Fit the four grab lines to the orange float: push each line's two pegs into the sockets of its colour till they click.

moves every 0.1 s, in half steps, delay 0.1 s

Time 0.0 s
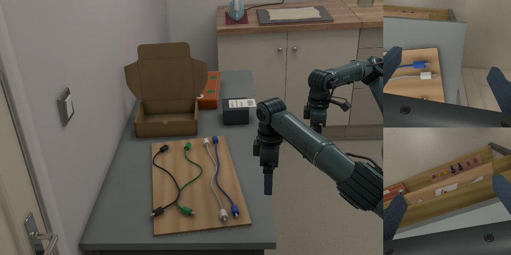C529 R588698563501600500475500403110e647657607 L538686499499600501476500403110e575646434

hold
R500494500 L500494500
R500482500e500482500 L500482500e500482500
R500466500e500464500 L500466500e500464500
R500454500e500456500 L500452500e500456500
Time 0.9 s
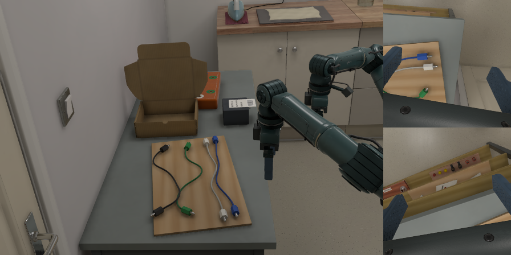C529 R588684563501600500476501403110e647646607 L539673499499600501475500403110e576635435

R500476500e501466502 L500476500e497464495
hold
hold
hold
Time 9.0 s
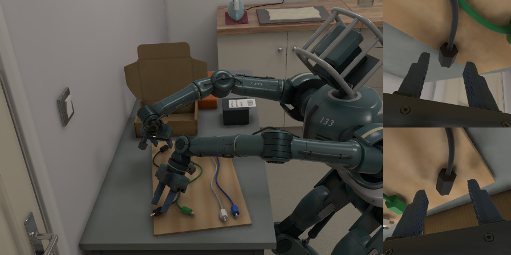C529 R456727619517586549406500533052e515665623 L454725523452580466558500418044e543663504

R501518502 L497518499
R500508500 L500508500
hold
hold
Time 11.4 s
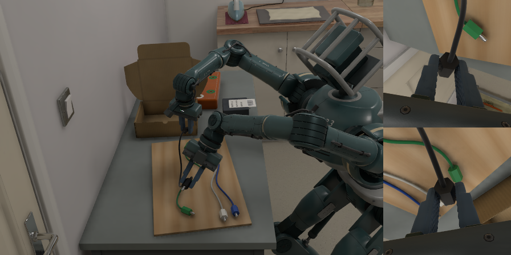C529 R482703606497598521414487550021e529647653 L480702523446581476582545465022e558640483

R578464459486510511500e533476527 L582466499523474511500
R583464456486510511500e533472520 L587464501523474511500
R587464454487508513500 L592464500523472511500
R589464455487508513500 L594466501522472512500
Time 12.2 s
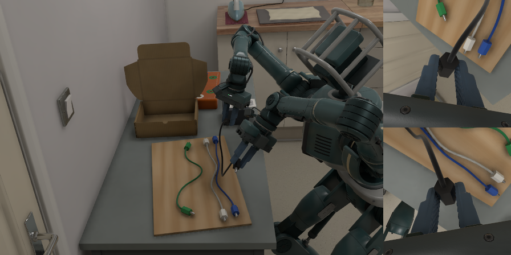C529 R517689588480598503424482562021e542636660 L517688523439577481576563513022e583626469

R558480469493504507500 L561482500513484506500e541488487
R532490483 L532490499e522494494
L510496501502498499500e508498498
L498502501502500499500
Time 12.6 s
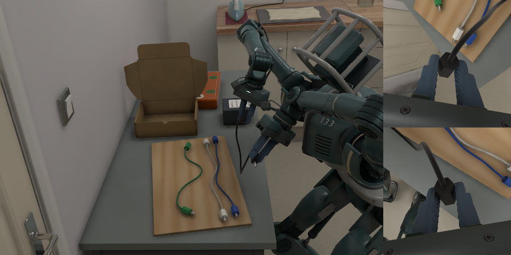C529 R530684582474597498427482566021e546630658 L531684523438576481571565527022e592624466

R497500499
hold
hold
hold
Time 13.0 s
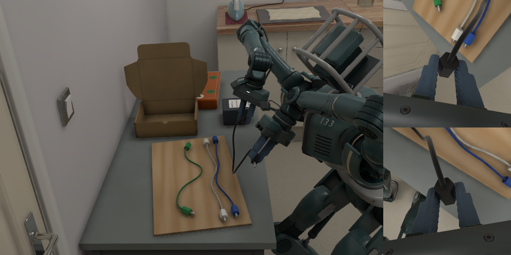C529 R529684582475597498427482566021e546631658 L531684523438576482571565527022e592624466

hold
hold
hold
hold
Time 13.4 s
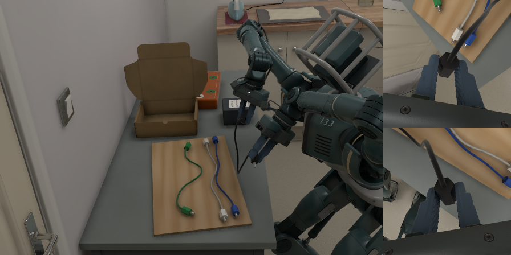C529 R529684582475597498427482566021e546631658 L530684523438576482571565527022e592624466

B500498500
B499495499
B497491498
B496488497
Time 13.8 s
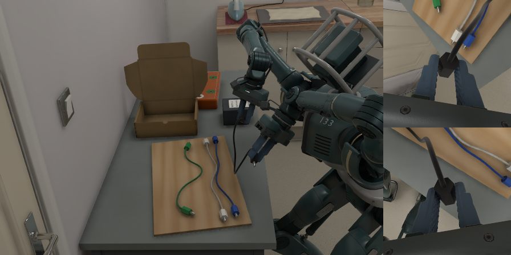C529 R529684582475597498427482566021e546631659 L530684524438576482571564527022e592624467

B495484497
B494481496
B493478495
B492475494
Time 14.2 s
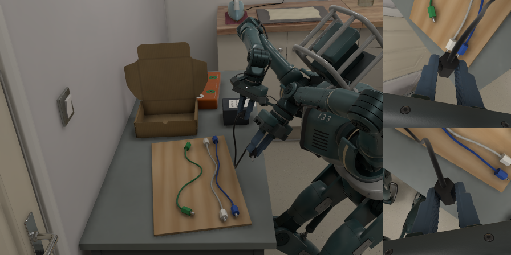C529 R530684590475597498428482567021e547631666 L530684532438576483572564527022e592624474

B491472494
B490470494
B490468493
B489466492
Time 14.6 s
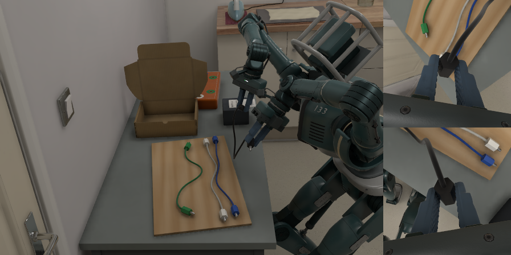C529 R531684604475597499429482568021e550631680 L531684546437576484572565525022e591624487

B489464492
B488463492
B488462492
B488461492
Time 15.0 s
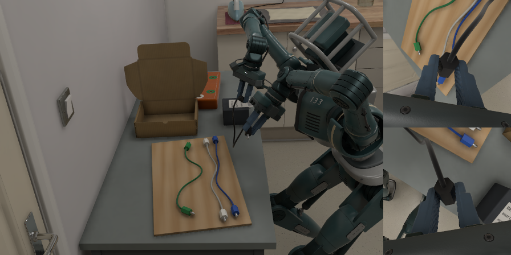C529 R533684625475597499431482570021e554631698 L531684567437576486573565523022e590624504

B488461491
B488462491
B488463492
B488463492
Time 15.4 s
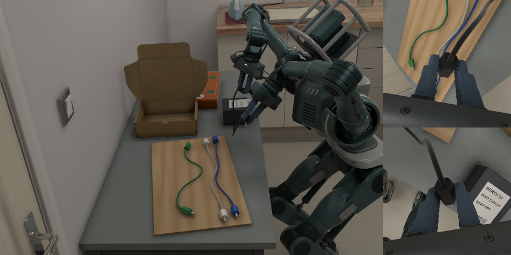C529 R536684645475597500433482572021e558631717 L532684587437576487573565521022e589624522

B488464492
B489465492
B490467493
B490470493
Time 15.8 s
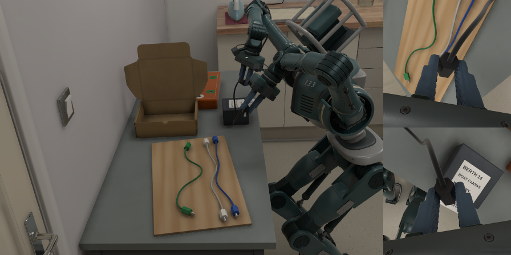C529 R539684663475597501434482573021e563631735 L534684605436576489574565520022e589624539

B491473494
B492475495
B493477495
B494481495
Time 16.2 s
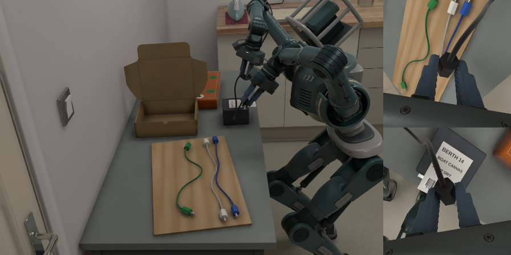C529 R541684675475597501435482574021e567631749 L535684617436576490574565518022e590624553

B495484496
B496488498
B497491499
B499495499
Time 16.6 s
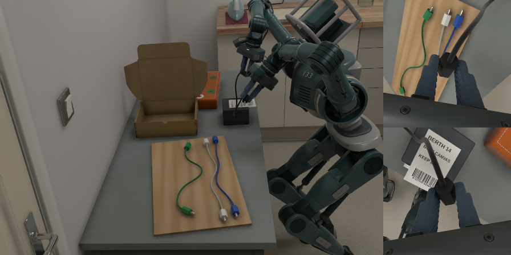C529 R543684684475597501436482575021e569631757 L537684627436576490574565518022e590624561

hold
B500498499
B499495499
B499491498
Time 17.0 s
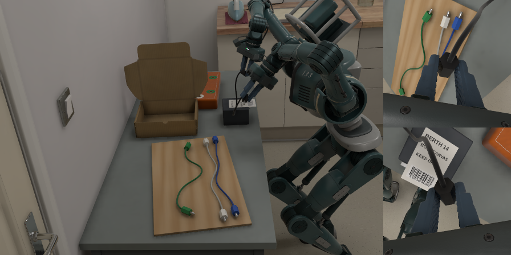C529 R543684686475597502437482575021e570631759 L536684628436576491574564517022e590624562

B498487497
B498484497
B498481497
B498478496
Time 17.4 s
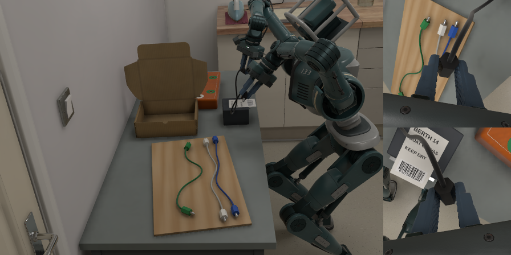C529 R544684692475597502437482576021e571631764 L536684635436576491575565517022e589624568

B497475495
B496472494
B496470494
B496468493
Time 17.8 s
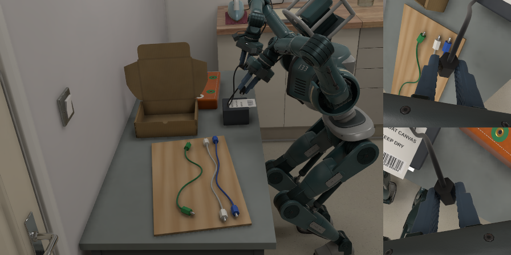C529 R544684705475597502438482577021e572631776 L536684648436576492575565516022e588624579

B496467493
B496465493
B496464493
B496462492
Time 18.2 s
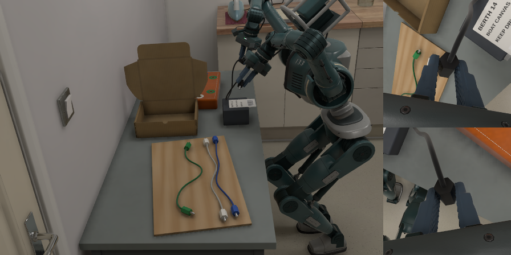C529 R545684722475597503440482578021e575631792 L536684664436576494575565514022e587624594

B495462492
B495461492
B495461492
B495461492
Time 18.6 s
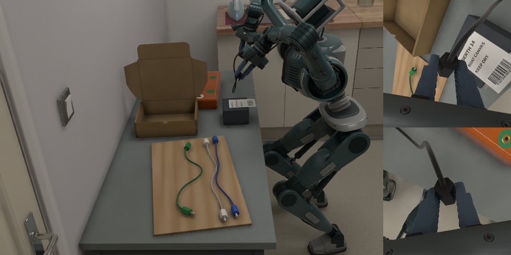C529 R547684741475597503442482579021e578631810 L536684684435576495575565512022e585624612

B496462493
B496463493
B496464493
B495465493
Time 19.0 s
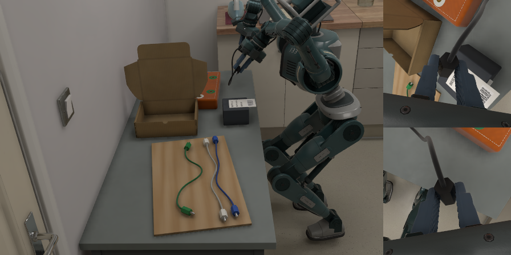C529 R549684759475597504444482581021e582631828 L537684702435576497576564510022e584624630

B496467493
B496469493
B497471494
B497473495
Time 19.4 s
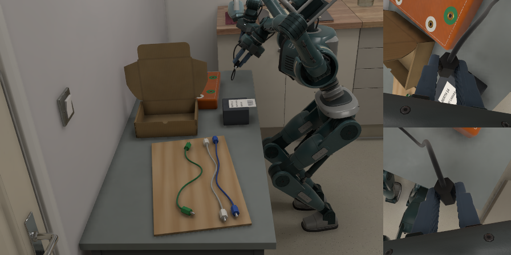C529 R552684775475597504445482582021e586631843 L538684719435576498576565509022e584624646

B497476495
B497479496
B498482496
B498485497
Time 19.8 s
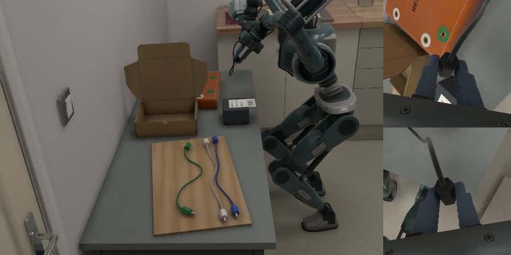C529 R553684787475597505447482583021e589631855 L539684730435576499576565508022e584624657

B499488498
B499492499
B500495499
hold
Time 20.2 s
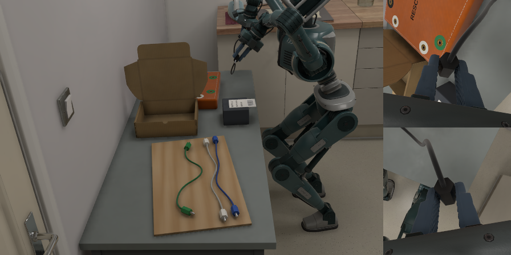C529 R554684792475597505447482583021e590631860 L540684735435576499576565507022e584624663

hold
hold
hold
hold
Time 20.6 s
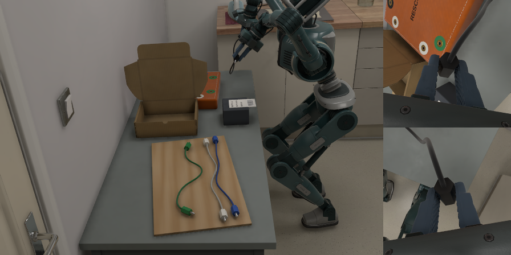C529 R554684792475597505447482583021e590631861 L540684735435576499576565507022e584624663

hold
hold
R473500498498502504500 L474500500506494501500
R442500493495504508500 L444498501511488503500
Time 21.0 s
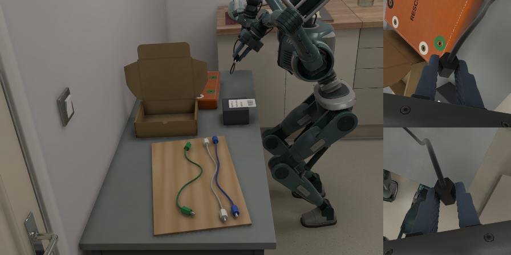C529 R554684792475597505447482583021e590631861 L539684736435576499576565508022e584624663

R416502488493506511500 L417500502517482504500
R401502488491506515500 L404500500522480505500e469518507
R394502488492506517500 L400500501522478505500e469518510
R393502486492506517500 L400500501522478505500e466520514
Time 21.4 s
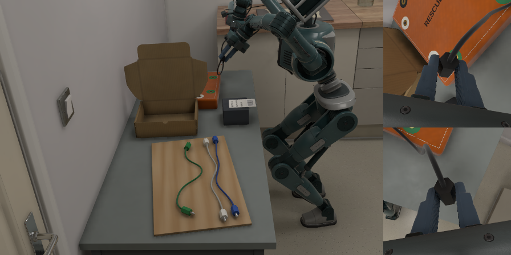C529 R535685790467594501453483586021e584632859 L521684736433574501572564527022e578627664

R392504484492506517500 L400504501523478507500e464524515
R392504484490508518500 L400506498523478507500e464524517
R392506484490508518500 L400506498523478507500
R392508484490508518500e464514468 L402508497523476507500
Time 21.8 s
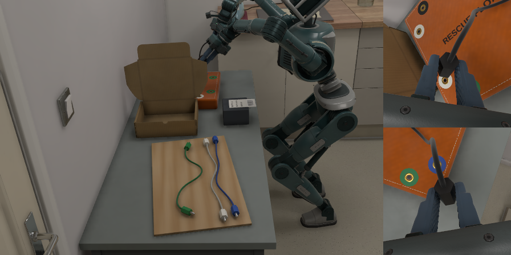C529 R511686786456590497460483590021e576635853 L499685735430572501563560549022e570632667

R392510484490506518500e463516466 L403510498523476507500
R395510485490506518500e460520466 L405510497523476507500
R395512485490508518500e459524464 L406512496525476506500
R396512484490508518500e459528460 L408516495525476506500
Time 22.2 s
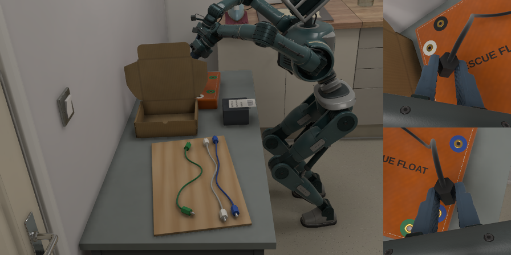C529 R491688784447584494465485593021e568639845 L481687735428569500552554567022e562638673

R401514483490508518500e462530460 L411518496526474508500
R403516484488508519500e464532461 L416518497526474508500
R411516484488508519500 L422518496526474508500
R417518487488508519500 L430520496525474506500
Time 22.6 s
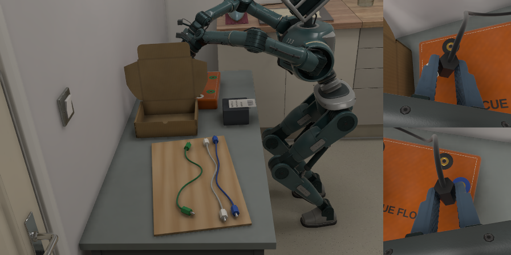C529 R469692780436576491473488596021e559645837 L461690734425566499535541584022e554646680

R424518488491508520500 L437522496525474506500
R432520488490508518500 L442522498526476508500
R443520488488508519500 L451522497526476508500
R453522492488508519500 L458524497525474506500
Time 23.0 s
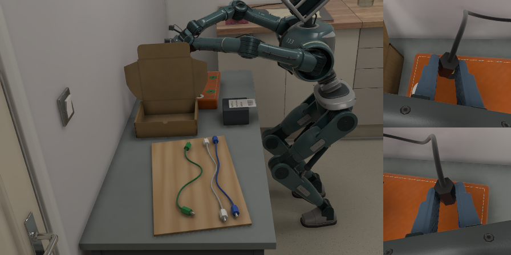C529 R451697777425565490481493598021e553653829 L446696732422562496514523596022e549655688

R463522492490508518500 L468526498525474506500
R472524496492508517500 L478526499523476507500
R483520496492506514500 L487520498520478506500
R493518500493504511500 L493516500517484504500
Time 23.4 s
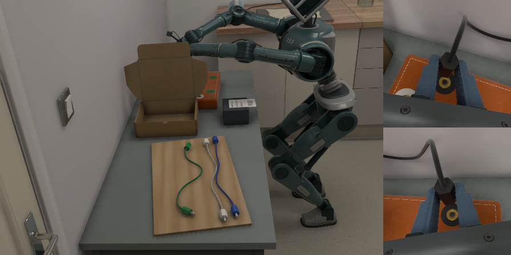C529 R444702776417554491488498599021e550658824 L439701732420560493495505600022e546662694

L497510499508492502500
R500502500498502501500
hold
hold
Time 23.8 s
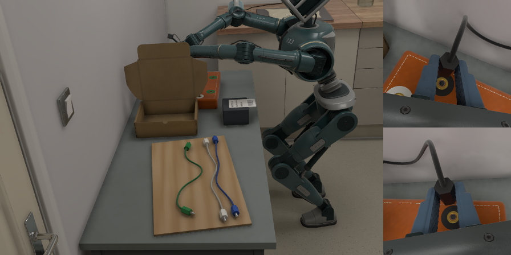C529 R443704776414551491489500599021e550660825 L439703732420559492489499599022e545664695

R505520497e498502497 L505510504
R510540494e498510501 L509520506
R509542495e494514499 L506526506500498500500
R503534498e497512499 L502524503
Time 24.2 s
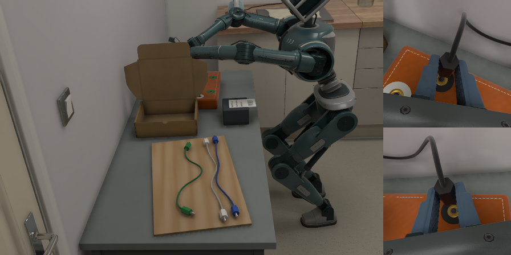C529 R445709775414551491490501599021e550661824 L440706733420559492489499599022e545664695

R502524499e497510499 L501522502
R502520499e497510499 L502520499
R500520500e497512499 L502522499
R500522500500500500511e497512499 L500524500502500499500
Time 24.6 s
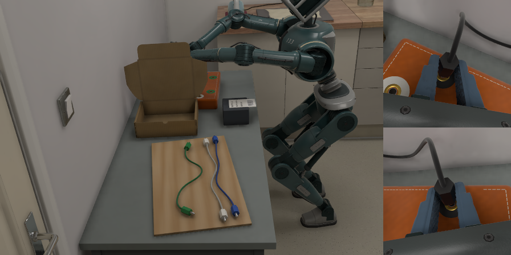C529 R445714775414551491490501599021e549663824 L440710733420559491488499599022e545666695

R500516500e500506500 L500528500501500497500
Re500502500 L502536499500500496500
R500500500502500492500e498502497 L501542497
R498498501502500485468e499506498 L502546496500498493500
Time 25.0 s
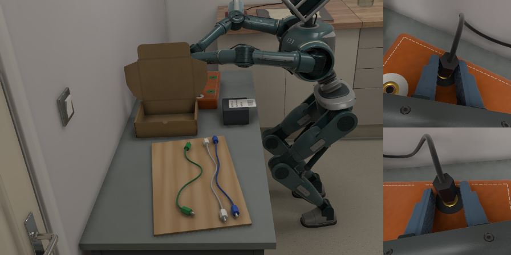C529 R445716775415551491490500599032e548665824 L440713733419559491489499599022e544668695

R497502499502500487500 L502550496
L502550496500498488500
L502562496499498487500
R496508498 L501572494501498486500
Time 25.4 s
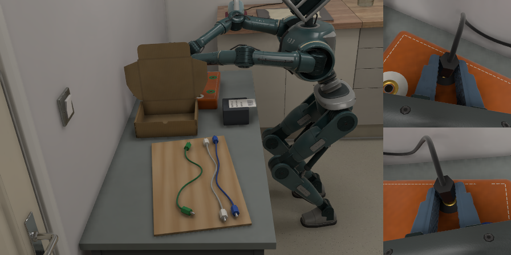C529 R446716775418557492490500599022e548666823 L440715733419559491488499599022e544669695

R497522499501500497500 L503574493
R496542500500500493500 L502562496
R495562503503502489500 L502538499501500490500
R498570504502504487500 L502512499501502494500
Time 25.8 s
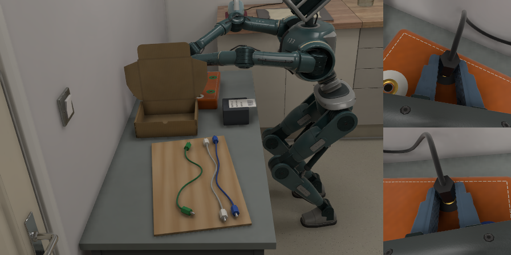C529 R446718775419557491490500599022e548667823 L440716733420559491488499599022e544670696

R498568504 L502506499
R499566506 L500506500500500496500
R498554504501502490500
R498540504500500493500
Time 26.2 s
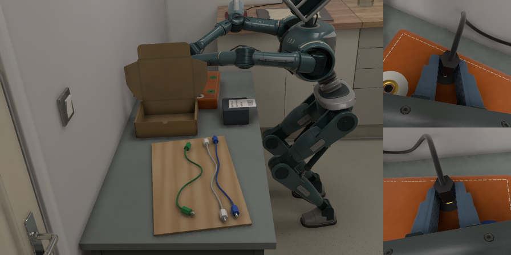C529 R445718775418557492491500600022e548668823 L440716733420559492489499599022e544670695

R498528501501500494500 L500506500
R498516501500498496500
R497512499501498497500
R497508499
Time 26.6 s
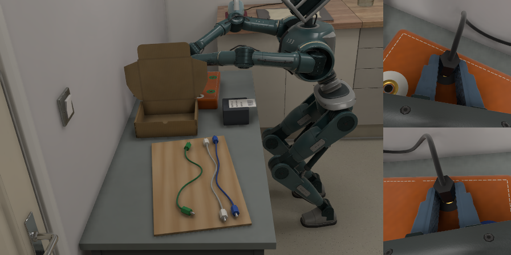C529 R445718775419558492490500599021e548667823 L440716733420559491489499599022e544669695

hold
hold
R497506499500500500511
hold
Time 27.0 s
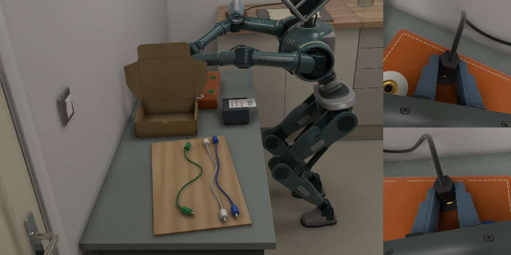C529 R445718775419558492490500599021e548667823 L440716733420560491489499599022e544669695

hold
hold
R500500500
R500490500498500501500
R500486500498500501468
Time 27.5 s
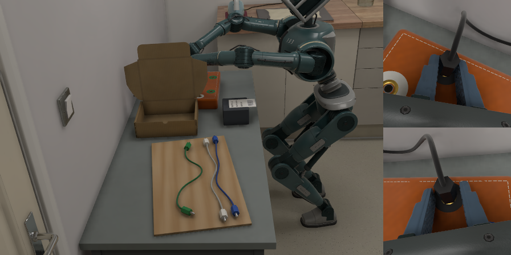C529 R445718775419558492490500599032e548667823 L440716733420560491489499599022e544669695

R500490500
hold
hold
hold
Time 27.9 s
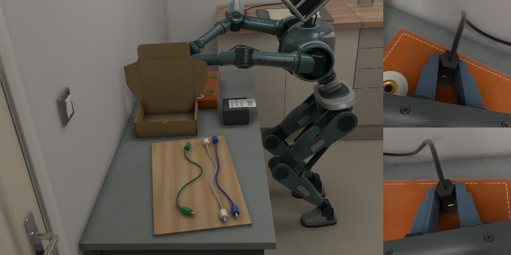C529 R445716775419558491490500599022e548666824 L440716733420560491489499599022e544669695

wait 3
R498512501
R498532501502502496500
R498554504502502492500
R499578506502502487500
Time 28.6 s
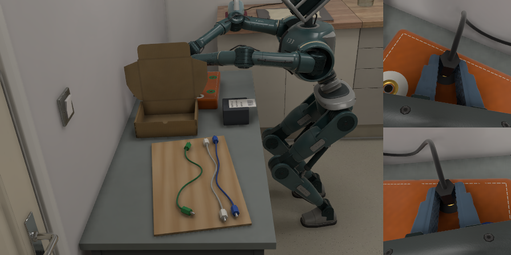C529 R445716775418557492490500600022e548667824 L440716733420559491489499599022e544669695

R500586507502502485500
R500578507
R496508500499500498500 L496506500500500500500
hold
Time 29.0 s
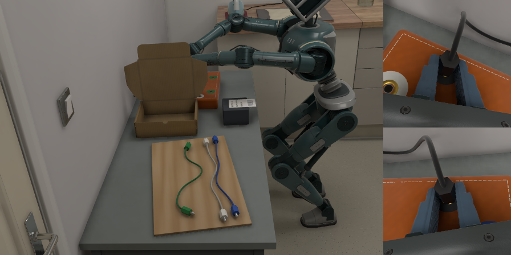C529 R445718775418557492490500600022e548668823 L440716733420559491489499599022e544669695

hold
hold
hold
R497506499
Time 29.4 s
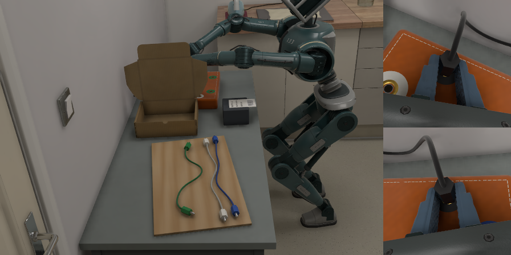C529 R445718775419557492490500600022e548668823 L440716733420559491489499599022e544669695

R497506499500500500520 L497506499499500498520
hold
hold
R498508501
R501506502 L503504501
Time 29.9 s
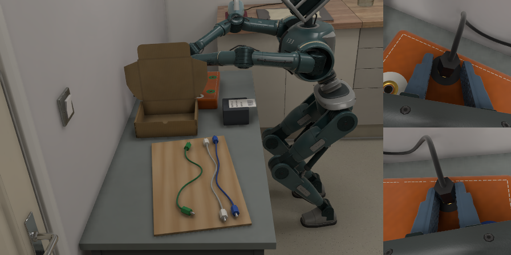C529 R445718775418557492491500600022e548668823 L440716733420559491489500599041e544669695

R517496504502498496500 L517494504498504497500
R535486507505496492500 L532482506494508494500
R551470514509492488500 L547462508488514491500
R558462518513490483500 L555454513482520485500
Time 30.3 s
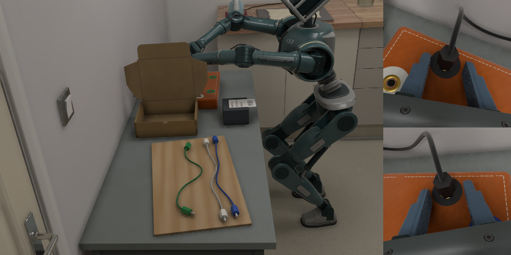C529 R448717776420559492489499599042e549665826 L443714733421561492492502600042e545666692

R559460520514488480500 L555454513480522482500
R557464521514486480500 L552458513480524482500
R559464523514488480500 L553458510479524485500
R560466522515488479500e526462527 L555458509479524485500
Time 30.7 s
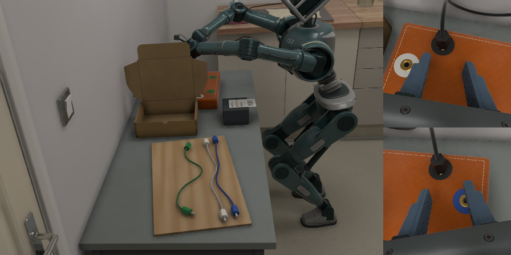C529 R461709780429570491480491597042e554656835 L455705736427568495509517598042e548656687

R562466521516488481500e526462524 L555460506478522483500
R562468521516488481500e524470523 L556464503480522482500
R566468520514488480500e525472525 L561466500481524484500
R570470518514488480500e526472524 L562468495479524485500
